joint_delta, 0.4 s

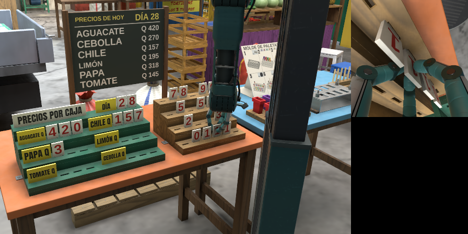R joints 90 5 93 -4 -70 -156, 103 -355 67, 20 16 -97, 33 92 22, 14, tips 0 -14 152, 14 8 152, -13 8 153. Torso joints 808. Base. Camera 60 1063 709, 14 -91 -39, -99 -16 2

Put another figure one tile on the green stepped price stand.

R499500511500489500492t500502500i500499500m507496500 B500500500
